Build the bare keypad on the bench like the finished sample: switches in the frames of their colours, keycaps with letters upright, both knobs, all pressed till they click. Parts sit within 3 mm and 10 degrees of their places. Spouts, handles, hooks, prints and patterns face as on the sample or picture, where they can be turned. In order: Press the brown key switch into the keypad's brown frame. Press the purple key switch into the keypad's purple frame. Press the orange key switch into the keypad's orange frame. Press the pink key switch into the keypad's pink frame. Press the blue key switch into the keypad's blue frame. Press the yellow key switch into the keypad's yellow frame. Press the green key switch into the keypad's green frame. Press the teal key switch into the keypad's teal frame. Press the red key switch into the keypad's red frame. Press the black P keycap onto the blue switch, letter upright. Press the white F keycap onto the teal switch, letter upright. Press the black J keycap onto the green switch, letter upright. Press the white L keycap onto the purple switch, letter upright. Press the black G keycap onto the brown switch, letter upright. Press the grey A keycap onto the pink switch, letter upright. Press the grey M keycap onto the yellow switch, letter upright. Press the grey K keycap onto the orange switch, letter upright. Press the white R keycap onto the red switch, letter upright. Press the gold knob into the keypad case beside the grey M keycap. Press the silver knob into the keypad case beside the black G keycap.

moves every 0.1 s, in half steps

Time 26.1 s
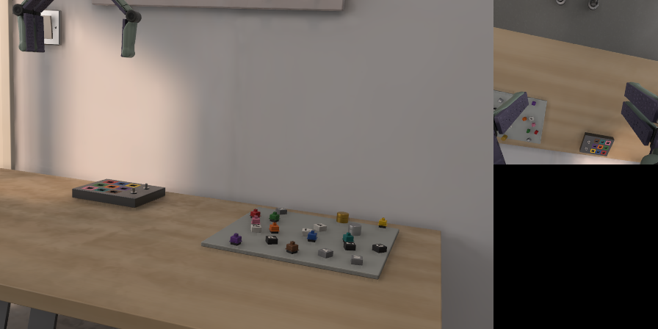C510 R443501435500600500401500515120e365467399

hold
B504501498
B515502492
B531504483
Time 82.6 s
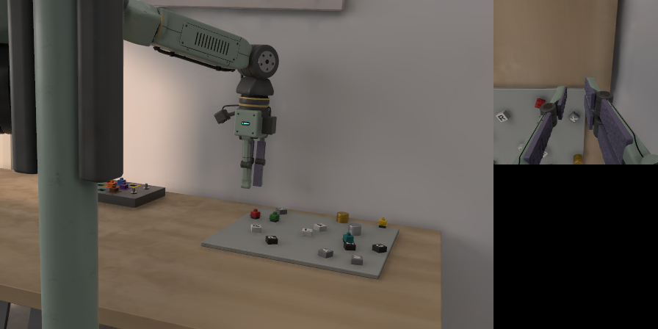C510 R507560536500600500537500593025e437484480

R632500456
R628500456
R627500455
R630500456500502498500
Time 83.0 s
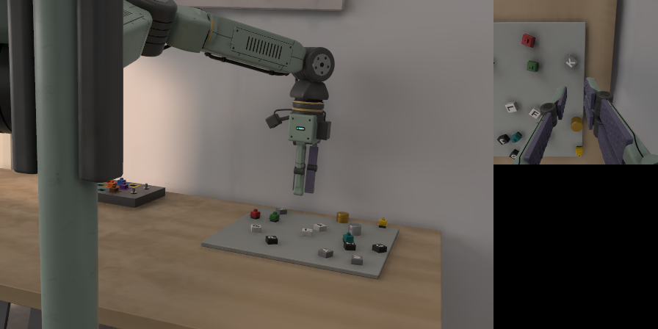C510 R530560528499600500537500593025e458486479

R630502458
R626502457
R620504459
R599514466
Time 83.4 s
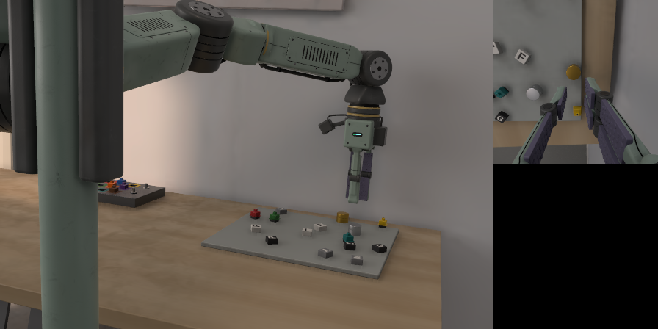C510 R559561518500600500538500592025e481492473

R576522475
R542524487
R519518494
R504510499
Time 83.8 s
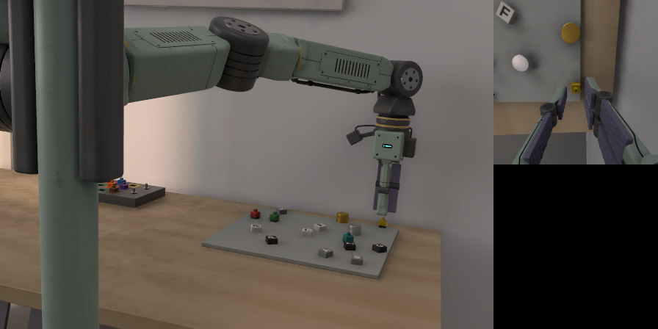C510 R570565514500600500538500592025e493498467

hold
hold
hold
R502504500
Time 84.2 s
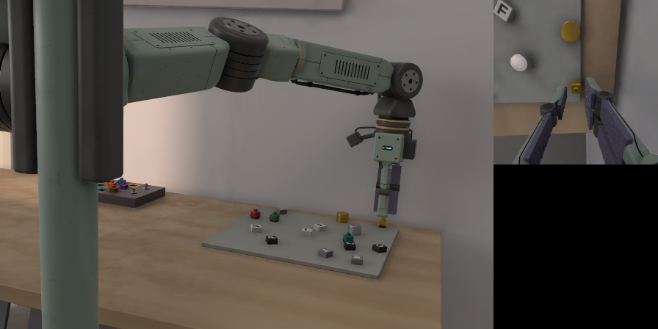C510 R570565514500600500538500592025e493498468

R502510500500498500500
R500518500
R500520500500498500500
R500516500
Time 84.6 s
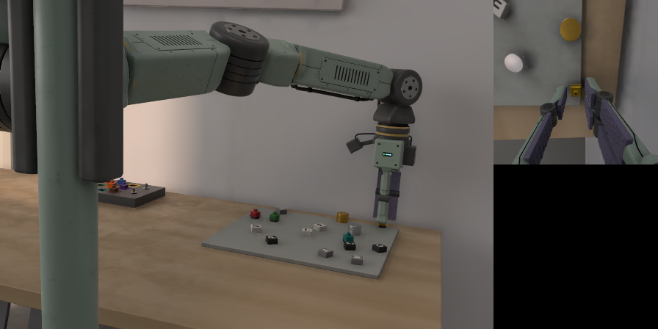C510 R570569514500600500537500593025e493499468

R500510500
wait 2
R500500500
hold
R500500500500500500475
